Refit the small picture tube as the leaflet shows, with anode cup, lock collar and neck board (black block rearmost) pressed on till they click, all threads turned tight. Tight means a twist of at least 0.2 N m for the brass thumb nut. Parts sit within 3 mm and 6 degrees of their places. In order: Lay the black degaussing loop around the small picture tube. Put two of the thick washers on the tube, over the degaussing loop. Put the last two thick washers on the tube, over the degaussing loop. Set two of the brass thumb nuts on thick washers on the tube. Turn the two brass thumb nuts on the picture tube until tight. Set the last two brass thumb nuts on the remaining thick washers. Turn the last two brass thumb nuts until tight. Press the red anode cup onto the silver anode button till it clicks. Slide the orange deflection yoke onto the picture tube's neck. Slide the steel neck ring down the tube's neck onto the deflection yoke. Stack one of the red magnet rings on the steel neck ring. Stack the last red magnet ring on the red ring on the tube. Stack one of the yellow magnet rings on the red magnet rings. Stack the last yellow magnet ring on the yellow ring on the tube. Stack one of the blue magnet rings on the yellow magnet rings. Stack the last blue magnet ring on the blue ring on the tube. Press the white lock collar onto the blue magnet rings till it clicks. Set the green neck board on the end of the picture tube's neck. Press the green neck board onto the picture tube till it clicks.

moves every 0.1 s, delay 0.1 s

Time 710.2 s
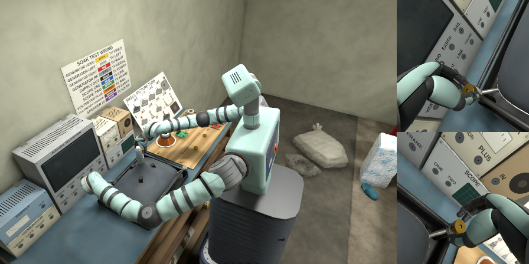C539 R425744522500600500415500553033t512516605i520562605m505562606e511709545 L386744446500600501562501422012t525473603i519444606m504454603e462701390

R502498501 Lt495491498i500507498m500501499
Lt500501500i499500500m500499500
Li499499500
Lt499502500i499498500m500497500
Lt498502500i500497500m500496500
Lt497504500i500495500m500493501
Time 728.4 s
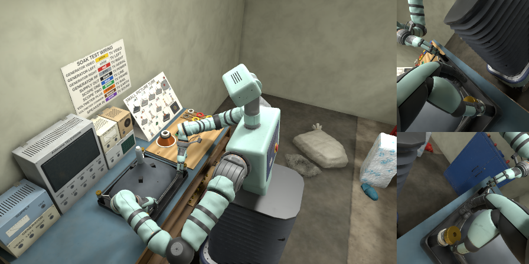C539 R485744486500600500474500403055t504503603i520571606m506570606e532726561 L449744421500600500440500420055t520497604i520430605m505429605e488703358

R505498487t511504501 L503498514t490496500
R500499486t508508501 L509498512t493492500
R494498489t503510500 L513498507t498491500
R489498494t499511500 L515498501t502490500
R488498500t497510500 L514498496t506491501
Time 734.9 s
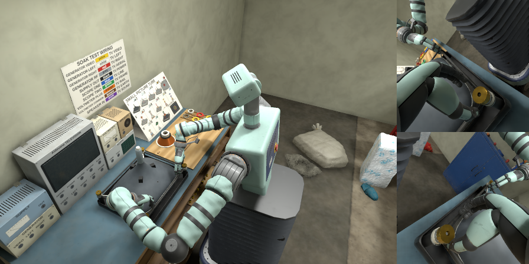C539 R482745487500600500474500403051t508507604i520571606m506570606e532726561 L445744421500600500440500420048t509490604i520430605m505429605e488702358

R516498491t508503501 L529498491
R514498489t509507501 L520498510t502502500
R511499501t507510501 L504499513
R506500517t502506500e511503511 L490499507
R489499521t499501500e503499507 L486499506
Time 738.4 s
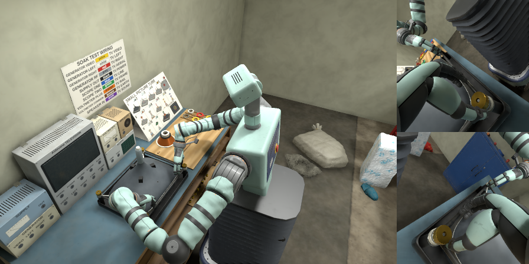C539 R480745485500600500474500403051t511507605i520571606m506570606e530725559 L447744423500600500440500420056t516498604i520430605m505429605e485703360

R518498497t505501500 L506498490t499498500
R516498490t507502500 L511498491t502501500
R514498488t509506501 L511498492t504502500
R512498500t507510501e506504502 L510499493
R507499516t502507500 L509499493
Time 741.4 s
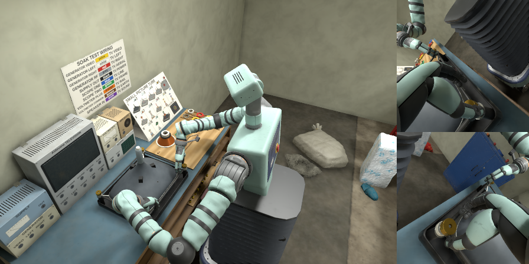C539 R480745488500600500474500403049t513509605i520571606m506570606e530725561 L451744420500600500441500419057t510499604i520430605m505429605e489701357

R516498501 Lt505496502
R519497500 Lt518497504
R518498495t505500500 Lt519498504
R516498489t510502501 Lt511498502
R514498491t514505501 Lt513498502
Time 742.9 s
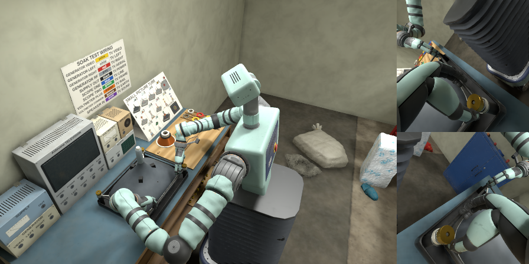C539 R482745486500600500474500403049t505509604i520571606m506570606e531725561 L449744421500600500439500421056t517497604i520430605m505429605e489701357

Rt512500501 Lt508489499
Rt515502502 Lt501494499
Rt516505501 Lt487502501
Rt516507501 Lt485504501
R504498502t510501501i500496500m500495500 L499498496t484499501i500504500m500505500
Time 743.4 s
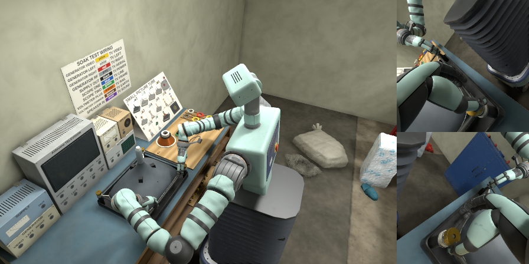C539 R483745486500600500474500403055t506503604i520571606m506570606e532726561 L451744421500600500439500420045t529487603i520430605m505429605e489701357

R508497513t507501501 L492497489t486497501i500505500
R509497519500498500500i500496500 L489497487500494500500t489500500m500505500
R505498513500491500500t500502500i500499500m500499499 L494497493500479500500t494498500i501500500m501500500e513503492
R503499504500487500500t499507500i500498500m500497499 L499498498499466500500t498493499i500503500m500503499e524505486
R502499500500492500500t499503500i500498500m500499500 L500499499499458500500t499500500i500501500m500501500
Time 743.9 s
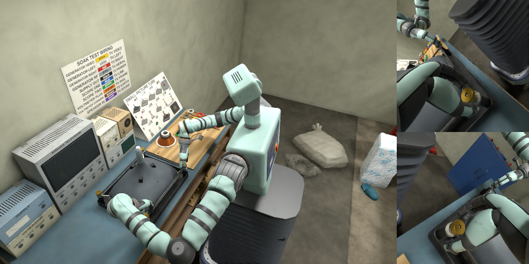C539 R486744491499600500483500401050t513504605i520567606m506566605e533724565 L447744417500600500458500409042t513488604i520434605m505434605e495701353

R502498500t500504500 L501499499500455501500t500499500i500502500m500502500
Rt500504500 L501498499500455501500t500502500e530499486
L501498500500456501500
Rt500505500 L501498501500459500500e520498492
Rt500502500i500499500m500499500 L501498501501468500500
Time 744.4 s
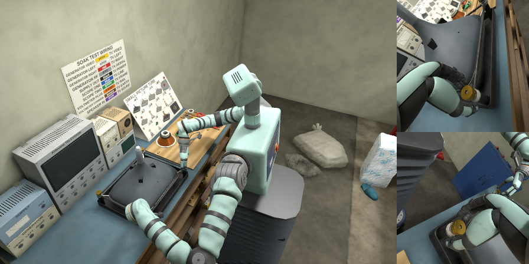C539 R486744491499600500487500401042t513510605i520565606m506565606e533724565 L447744416500600499539499408038t513486604i520436605m505436605e509699346

Rt500505499i500497499m500497499 L501498501501483501500
Rt500502500i500499500m500500499 L501499500
Ri500501500m500501500
hold
Rt500504500i500495500m500496500 Lt500496500i500505500m500505500
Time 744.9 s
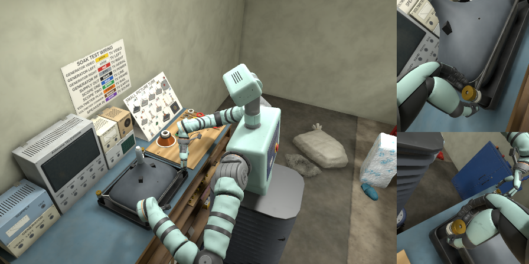C539 R486744491500600500487500401038t513514605i520564605m506564605e533724565 L446744416500600501559501419038t513486604i520436605m505436605e511700345

Rt500505500i500495500m500495500
Rt500505500i500495500m500495500 Lt500496500i500505500m500505500
Rt500505500i500495500m500495500 Lt500496500i500505500m500505500
Rt500505500i500495500m500495500 Li500505500m500505500
Rt500505500i500495500m500495500 Lt500496500i500506500m500505500
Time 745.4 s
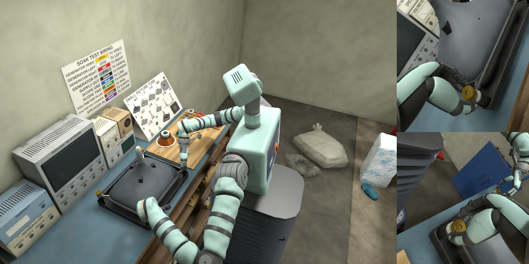C539 R486744491500600500487500401024t513520605i520557605m506557605e533724565 L446744416500600501559501419025t513481604i520443606m505443605e511700345

Rt500505500i500494500m500495500 Lt500496500i500506500m500505500
Rt499505500i500494500m499500500 Lt500496500i500501500m500505500
Rt499500500i500494500 Lt500499500m500500499
Rt500509497i499496498m500495498 Lt500492498i499507498m500504498
Rt502519494i498492497m500489496 Lt501483495i498512496m499509496
Rt502523492i498491496m500488496 Lt502480494i498514496m499511496
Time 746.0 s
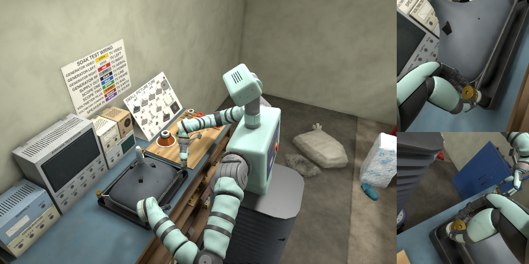C539 R486744491500600500487500401018t513523605i520552606m505555605e533724565 L446744416500600501559501419019t513477604i521445606m505446605e511700345

Lt503479492i498514495m499511495
Ri499490497 Lt503479493
R501499500500506500500 L502498500500506500500
R501499500500520500500 L502498501499521500500t503481494m500509496
R501499500500533500500e512511501 L502498501499533500500t504478492i497514495m500510495e483499506
R500499500500537500500 L501498501500537500500t504475490i497515495m500512495
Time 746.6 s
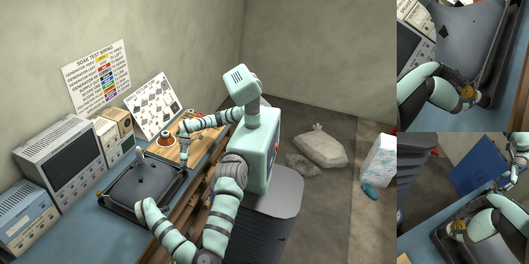C539 R486744491500600500468500405016t511524604i521550605m506555606e536726566 L446744416500600500540500409017t512476604i521446605m504448605e507699346

R500499500500538500500t506524491i497491496m499486494e509512495 L501498501501538500500t504474489i497516494m500512494
R500499501500538500500t508527489i497490496m498485493 L502498501500538500500
R499499501500538500500t509529487i497489495m498483492e503512486 L502498501500538500500
R499499501500539501500 L502498501500538500500
R499498502500533501500t511529487 L502498501500531500500
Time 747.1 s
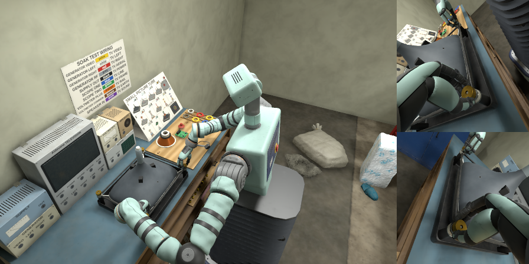C539 R486744490501600500418501443015t508525604i520549605m506556606e539731562 L446744416500600500477500403016t512475604i521446606m504448605e497699351

R499498503500518501500t512529487 L502498501499517500500
hold
R500498503501502500500t514530487m498482492
hold
hold
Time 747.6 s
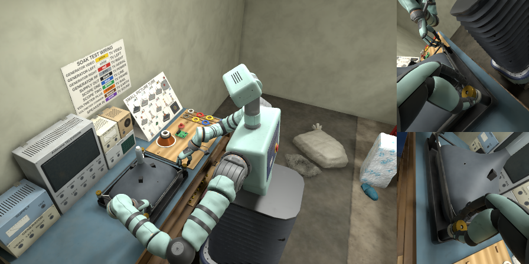C539 R486744490500600499404500470015t507525604i520549604m507556606e539734557 L446744417500600500449500414016t513476604i521446606m504449604e490699355

Rt510519494i499494498m498489496 Lt501484495i498511497m500507498
Rt502503500i500499500m499498500 Lt500497500i500502500m500501500
Rt500499500i500501500m500501500 Lt500501500i500499500m500499500
Rt500499500i499502500m500501500 L502498500t500501500i500498500m500498500
Rt500498499m500501499 Lt500501499i500498499m500498499
Rt501498499i499502499m500502499 Lt500502500i500498500m500498500
Rt502493500i500508500m499507499 Lt500506500i500493500m500492500
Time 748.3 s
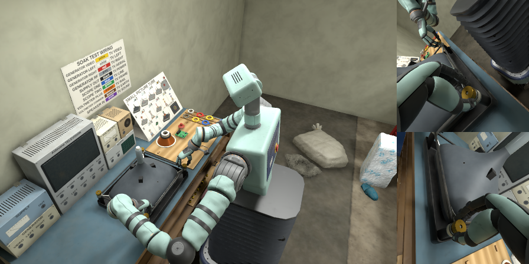C539 R486744491500600500404500471021t506522604i521552605m507559606e539734557 L447744417500600500450500414022t513479604i521444606m504446605e490699355

Rt504493501i500511500 Li499494500m501491500
Rt505495501i499511500m498503500 Lt500504500m501494500
Rt504499500i499505500m499499500
R502499500500492500500i499500500 L501498500500492500500
R502499500500473500500i500498500 L501498500500473500500e519504489
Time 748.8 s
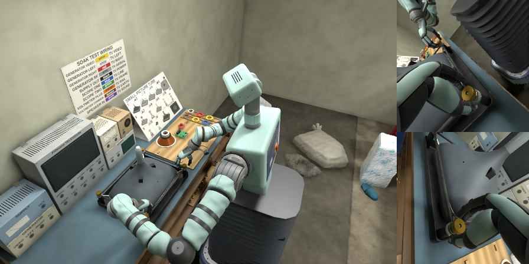C539 R486744491500600500404500471035t511516604i520564605m506564605e539734557 L447744417500600500450500414034t513484604i520438605m505438605e490699355

R502499501500456500500t501500500e500485524 L502499500500457500500
R502499502500448500500 L502499499500449500500
R502498502500447500500e491482512 L502498499500447501500e534495483
R501498502499449500500 L501498499500449501500
R500498501499459500500 L501498500500459501500e518496492
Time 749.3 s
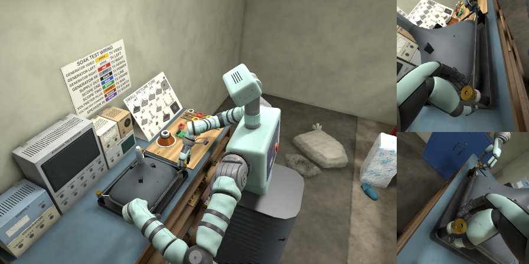C539 R486744491500600501451501413033t513516604i520562605m506563605e537726566 L447744416500600499524499403034t513484604i520437605m505438605e506698347

R500498501499478500500 L501498501501478501500
R501498500
hold
hold
Rt500503500i500497500m500496500 Lt500496500i500505500m500504500
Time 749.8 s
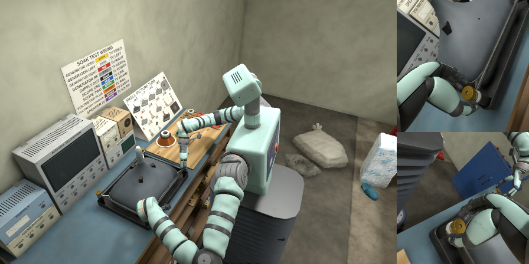C539 R486744491500600500487500401033t513516604i520562605m506563605e533722566 L447744416500600501559501419034t513484604i520437605m505438605e511697345

Rt500504500i500496500m500495500 Lt500495500
Li500506500m500504500
Rt500504500i500496500m500495500 Lt499496500i500506500m500504500
Ri500496500m500495500 Lt499497500i500506500m500504500
Rt500503500m500495500 Lt500497500i500502499m500504500
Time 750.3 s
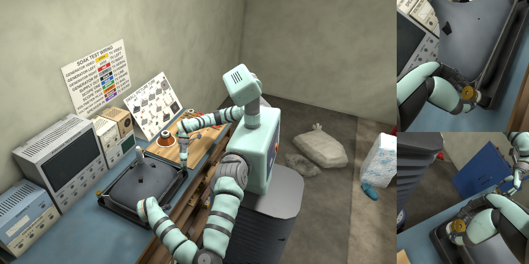C539 R486744491500600500487500401023t513521604i520557605m506556605e533722566 L446744416500600501559501419022t513479604i520444606m505444605e511697345

Rt500503500i500496500m499500500 Lt500501500i500500499m500504500
Rt500504500i500496500 Lt500498500i499504499m500501500
Rt500499500 Lt501487497i498510498m500505498
Rt500502500i500499500m500497499 Lt502481494i498512497m500507496
Rt501513496i499495498m500492497 Lt502481494m500508497
Rt502521493i498491497m500488496 Lt501481493i498512496
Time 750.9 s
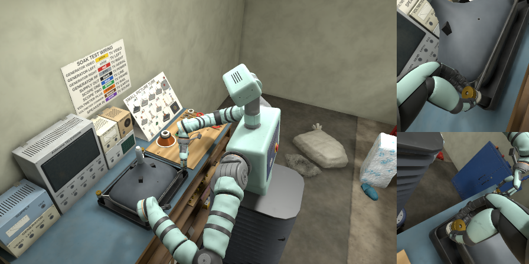C539 R486744491500600500487500401018t513524604i520553605m505555605e533722566 L447744416500600501559501419018t513476604i520446605m505446605e511697345

Lm500508497
Rt502520493i499491497m500489496 Lt501482494
R501498500500505500500t502523492i499490497m499487495 L501498500500506500500
R501499500500518500500t503525490i498488496m499486494e508506501 L501498500499521500500
R501499500500529500500t503526490 L501499500499533500500t501479493i498513496m499510496
R500498500500533500500t505528488i498489496m499485493e511509500 L501499501500537500500t500476491i498515495e479504509
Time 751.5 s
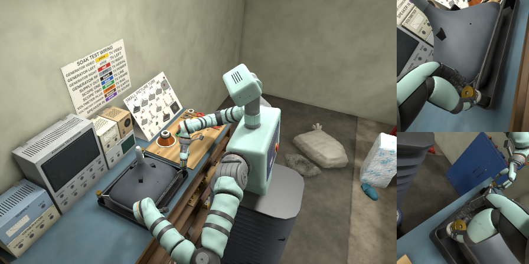C539 R486744491500600500464500407016t509524604i520551605m505556605e536724567 L447744416500600500534500406018t515476604i519446606m505446605e507696346

R500499500500533500500m499484493 L501498501500538500500t500474489i498516494m500511495
R499499501500534500500t510528489 L501498501500539500500t498474489i498517494
R499498501500534500500t513527489e503510491 L501498501500538500500
R498498501500534501500 L501498501500538500500
R498498502500529501500t517527489i497493497m500483493 L502498501500532500500
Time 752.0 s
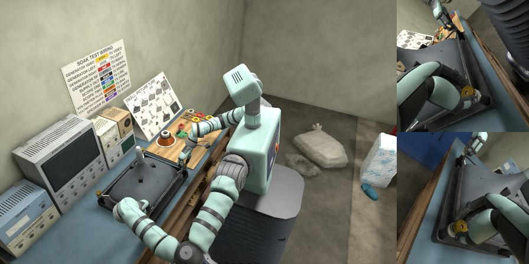C539 R487744490501600499416500445013t508526604i520547604m505556605e538730563 L446744416500600500464500407016t518475604i519446606m505447604e493698353

R498498503501516501500 L501498501500517500500t494475489
R498498504501506501500
Rt498521490i498493497m498482492 L502498501499501500500t492475489
Rt495510496m498484493
Rt496507497i499492497m498486494 Lt498485495i499511497m500506498
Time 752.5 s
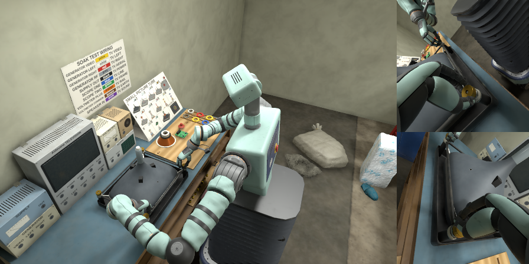C539 R486744489500600499409499458000t521543598i519547603m505553605e538731561 L446744417500600501450501414016t513475604i519445606m505447604e490698355

Rt494497502i500499500m500493497 Lt503498500i500502500m500501500
Rt492481505i501510501m500504499 Lt504501500i500499500m500499500
R501499506t491474506i501514501m500509499 Lt504501500i500498500m500498500
Rt490472506i501512501m500509500 Lt502501500i500498500m500497500
Rt488470506 Lt502502500i500498500m500497500
Rt486469504 Lt500506500i500494499m500493500
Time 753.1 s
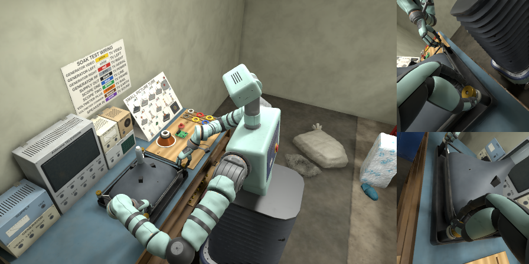C539 R486744490499600499409499458013t522535600i520560605m505561605e538731561 L446744416500600500450500414022t516478604i520442606m505444605e490698355

Rt484466503i500501500 Lt498507500i500495499m500492500
Rt482463502 Lt497505500i500497499
Rt480461501 Lt497502500m500498500
Rt488482499m500499500 L502497502500492500500
Rt503508501 L501498500500473500500e519502489
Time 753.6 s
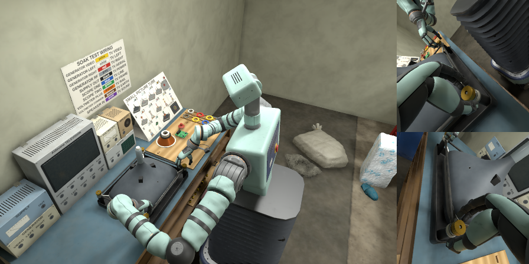C539 R486744491499600500409499458050t505500603i520562605m505563605e538731562 L447744417500600500451500413034t514484604i520438605m505437605e491698354

Rt508517502 L501500497500457500500
Rt508516501 L501499497500449500500e534496481
L501498499500447501500
L501498500500449501500e527492487
L502497501500459501500
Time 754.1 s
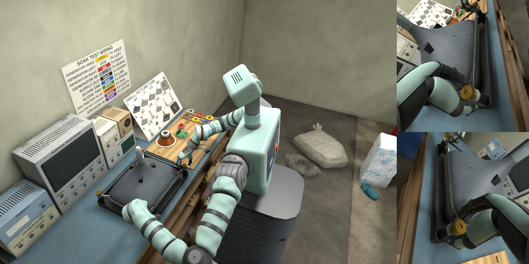C539 R486744491500600500409500458034t512515604i520562605m505562605e538731561 L447744416500600499533499406034t513484604i520438605m505437605e508695345

L502497501501478501500
L501498501
hold
hold
hold
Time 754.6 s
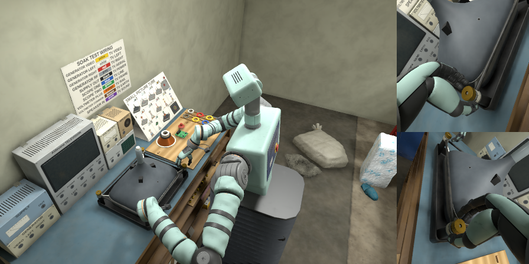C539 R486744491500600500409500458033t513516604i520562605m505562605e538731561 L447744416500600501559501419034t513484604i520438605m505437605e510694344

Lt499499500i500501500m500501500
Lt499495500i500504500m500504500
hold
Lt500496500i500504500m500504500
Lt500497500i500504500m500504500
Lt500497500i500504500m500504500
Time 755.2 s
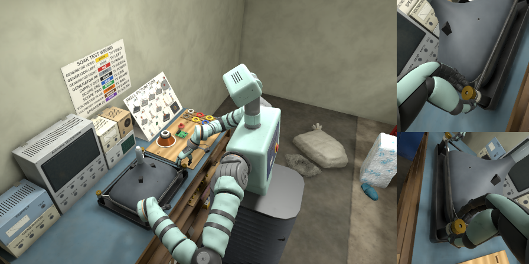C539 R486744491500600500409500458033t513516604i520562605m505562605e538731561 L447744416500600501558501419024t512479604i520442605m505442605e510694344

Lt500497500i500504500m500504500
Lt500501500i501500500m500504500
Li500499500m500504500
Lt501491498i500504499m500503499
Lt502480494i499510497m500507496
Lm500507496
Lm500508497
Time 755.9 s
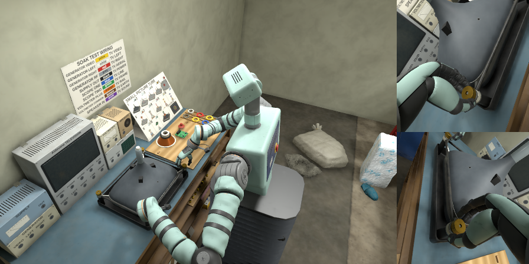C539 R486744491500600500409500458033t513516604i520562605m505562605e538731561 L447744416500600500558501419019t512477604i520445605m505446605e510694344

Lt503482494i498509497
L501498501500501500500m499508497
L501498501499513500500
L501498501499528500500e488501504
L501498501500535500500i499510497
L501498501501537500500
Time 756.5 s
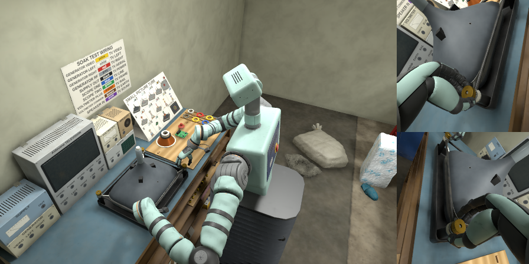C539 R486744491500600500409500458033t513516604i520562605m505562605e538731561 L446744416500600499540500408017t514476604i520445605m505447604e507694345

L502498502500538500500t499480493i499512496m500507497
L503498502500539500500t497477491i498515495m500507497
L504497502500538500500t496475490i498516495
L504497502500537500500t494476490m501506497
L504497502500526500500t492476490
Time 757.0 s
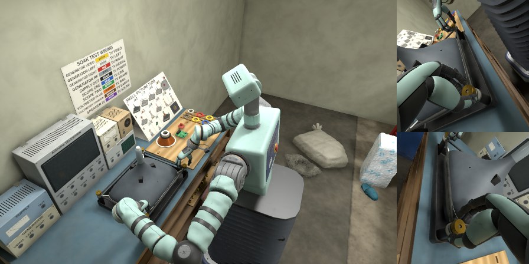C539 R485744491500600500409500458033t513516604i520562605m505562605e538731561 L446744416500600500465500407014t520474603i520444605m503451604e492696353

Li497517494
Lt489477490
Lt488476489
Lt489479491i498514495
Lt495491498i500506499m501502499
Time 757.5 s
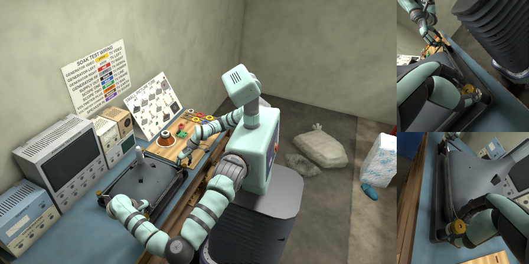C539 R485744491500600500409500458033t513516604i520562605m505562605e538731561 L446744417500600500451500413014t522474603i520444605m503452604e490697354

Lt500501500i501500500m500499500
Lt500501500i500499500
Lt499502500i500498500m500497500
Lt498502500i500497500m500496500
Lt498504500i500495500m500492500
Lt493507501i500495500m501488501
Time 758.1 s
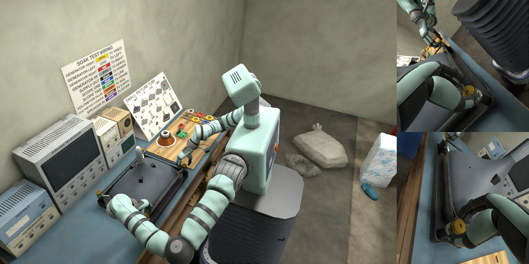C539 R486744491500600500409500458033t513516604i520562605m505562605e538731561 L446744417500600500450501413020t523478604i520441605m503449604e490697355

Lt492506501i500498500m502489501
L500499500m502493502
L500499500500499500500t496501500m501498501
L501498500500484501500t498500500m501500500e512503493
L502498500499464500500t498500500
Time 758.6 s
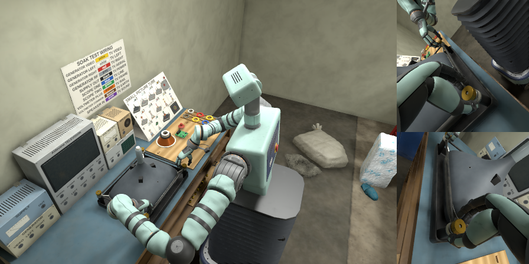C539 R485744491500600500409500458033t513516604i520562605m505562605e538731561 L446744417500600500459500409033t514483605i520438605m505438605e492697353

L503498499499451500500
L502498498500446501500e535491481
L501498499500448501500
L501498500501452501500e521489490
L501498501501468501500
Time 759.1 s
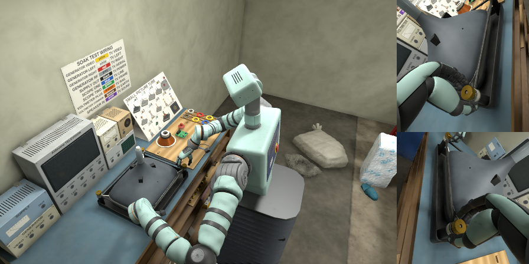C539 R486744491500600500409500458033t513516604i520562605m505562605e538731561 L447744416500600499549499413033t513484605i520438605m505438605e508691344

hold
hold
hold
Lt500495500i500505500m500504500
Li500506500
L501498501500499500500t500495500i500506500m500504501
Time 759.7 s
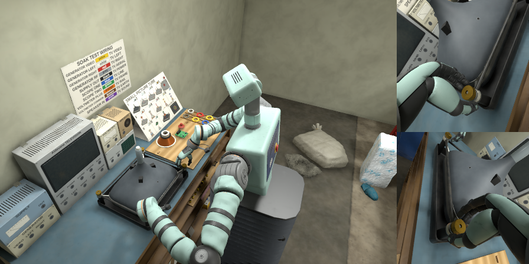C539 R486744491500600500409500458033t513516604i520562605m505562605e538731561 L447744416500600500558500419029t513482605i520440606m505440605e509691344

Lt500495500i500506500m500504500
Lt500495500i500506500m500505500
Lt499500500i500501500m500505500
Lm500505500
Lt500490498i499507498m500503499
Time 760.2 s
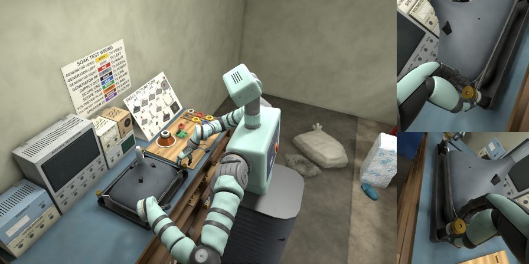C539 R486744491500600500409500458033t513516604i520562605m505562605e538731561 L446744416500600500559500419021t513479605i521445606m506445606e509691344

Lt502479493i498513496m499508496
Lt503474490i497515495m499510495
Lt502478492i497513496m499509496
hold
L501498500500506500500t502479492i498514495
L501498500500518500500t501480493i498513496
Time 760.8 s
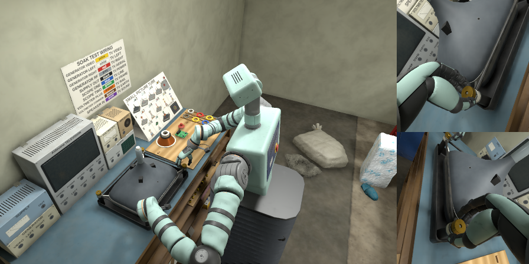C539 R486744491500600500409500458033t513516604i520562605m505562605e538731561 L447744416500600500558500418017t513476604i520446606m504446605e509691344

L501498501500529500500t501477491i498515495m501510495
L501498501500533500500t500479492i498514495m501509496e484509508
L501498501500533500500t498476491i497516495m500509496
L502498501500533500500t496473489i497517494m500510496
L502498501500534500500t495472488i497518493
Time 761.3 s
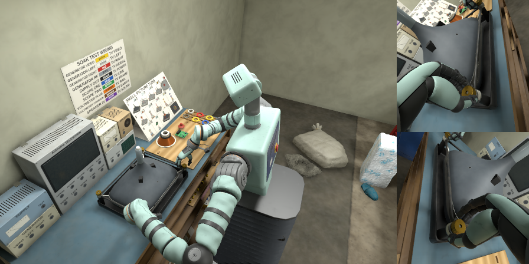C539 R485744491500600500409500458033t513516604i520562605m505562605e538731561 L446744416500600500507500400017t518476604i520445606m505448604e500694348

L503498501500534500500i498520493
L504497501500529501500t496472488i497520492m500507496
L504497501500516501500
L505497501t492473488
hold
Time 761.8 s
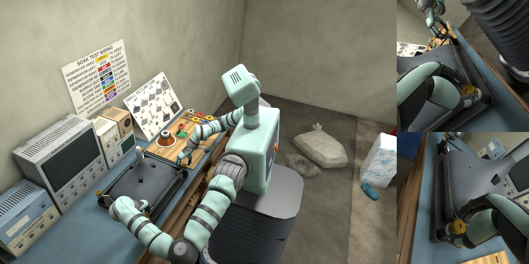C539 R485744491500600500409500458033t513516604i520562605m505562605e538731561 L446744417500600500463500407014t520474604i519444606m504451604e493695352

hold
Lt496484494i499513496m501503498
Lt499497500i500502500m500501500
Lt500501500i500499500m500499500
Lt499501500i499498500m500498500
Lt499501500i499498500m500497500
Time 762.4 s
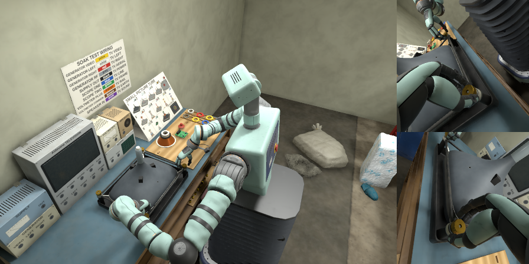C539 R486744491500600500409500458033t513516604i520562605m505562605e538731561 L446744417499600500462500407018t521477604i519443606m503450604e493695352

Lt499502500i500497500m500496500
Lt497507499i500494499m501490500
Lt494507499i501495499m502489500
Lt494505500i501497499m502491501
Li501500500m501496501
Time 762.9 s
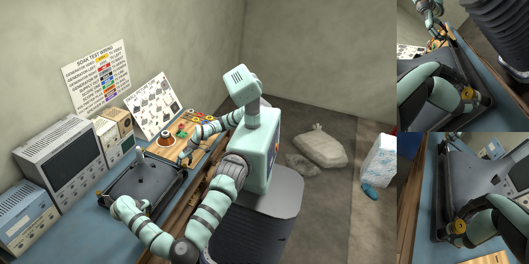C539 R486744491500600500409500458033t513516604i520562605m505562605e538731561 L447744417500600500462500407032t517483604i519437606m504439604e493695352

R501499501500493500500 Lt498500501m501500501
R502499501500477500500 Lt499499500
R502499501500462500500e499487515 Lt499499500
R501499501500454500500
R501498502500453500500e490485507
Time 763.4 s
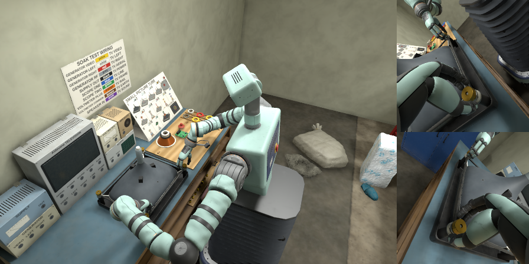C539 R486745491500600501434500425033t513516604i520562605m505562605e538728566 L447744417500600500462500407033t513484604i520438606m505438605e493695352

R501498502500455500500
R501498500499464499500
R501498500499481499500
hold
R502498501
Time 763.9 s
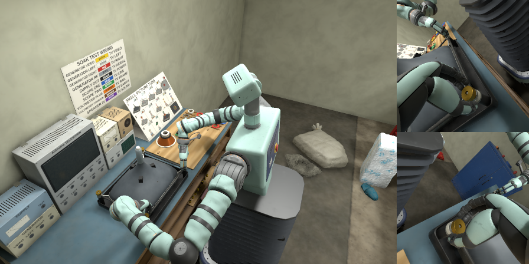C539 R486744491500600500488500401033t513516604i520562605m505562605e532721567 L446744417500600500462500407033t513483604i520438606m505438605e493695352

hold
Rt500503500i500496500m500495500
Ri500495500
Rt500503500i500495500m500495500
Rt500504500i500495500m500495500
